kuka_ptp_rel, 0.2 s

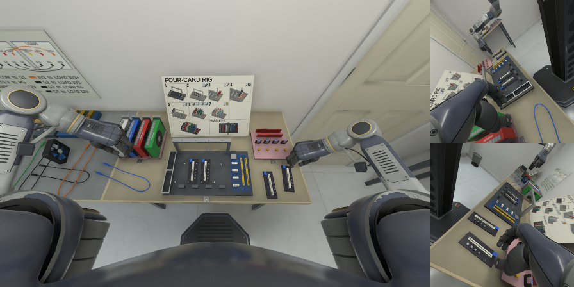R joints 88 64 -90 89 100 -89 -88, 358 -348 84, -1 0 -100, 4 100 0, 22, tips 15 28 125, 24 65 125, 6 65 125, -10 40 66, -21 38 59. L joints 86 70 -72 98 110 -102 -74, 348 325 209, 0 0 -100, 0 100 0, 23, tips 15 -28 124, 24 -65 125, 6 -66 125, -10 -40 66, -21 -39 60. Torso joints 619. Base. Head 0 57. Camera 103 -4 646, 54 0 -84, 0 -100 0

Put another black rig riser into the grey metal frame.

R: PTP_REL {A1 -0.14, A2 0.00, A3 0.02, A4 -0.20, A5 0.01, A6 0.00, A7 -0.05}
R: GRIP(22.8)
L: PTP_REL {A1 -0.15, A2 0.02, A3 -0.02, A4 -0.10, A5 -0.03, A6 0.04, A7 0.04}
SET_base({forward -0.1, left -29.4, turn_left 0.02})
